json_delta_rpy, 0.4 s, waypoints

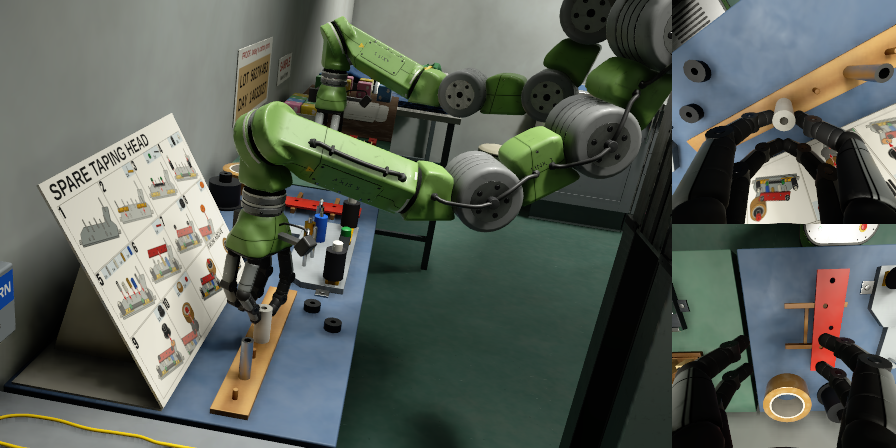R 571 -351 129, -1 0 -100, 0 100 0, 77, tips 18 -46 147, 18 47 147, -18 46 147, -18 -46 147. L 577 327 57, 0 0 -100, 50 86 0, 17, tips 19 16 146, 18 -17 146, -18 -6 146, -18 5 146. Base. Camera 415 1180 525, 7 -93 -35, -98 -12 13

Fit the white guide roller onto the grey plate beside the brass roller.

{"right": {"position": {"x": -0.1, "y": -0.1, "z": 0.0}, "thumb": {"thumb_x": 0.0, "thumb_y": -0.1, "thumb_z": 0.0}, "index": {"index_x": 0.0, "index_y": 0.1, "index_z": -0.1}, "middle": {"middle_x": 0.0, "middle_y": 0.3, "middle_z": 0.0}, "ring": {"ring_x": 0.0, "ring_y": 0.1, "ring_z": 0.4}}, "left": {"position": {"x": 0.1, "y": -1.9, "z": 0.1}, "grip": 0.02, "thumb": {"thumb_x": 0.0, "thumb_y": -10.9, "thumb_z": -4.6}, "index": {"index_x": 0.0, "index_y": 17.9, "index_z": -6.9}, "middle": {"middle_x": 0.0, "middle_y": 14.8, "middle_z": -7.6}, "ring": {"ring_x": 0.0, "ring_y": -14.8, "ring_z": -7.7}}, "base": {"forward": -0.1, "left": -0.1, "turn_left": 0.0}}
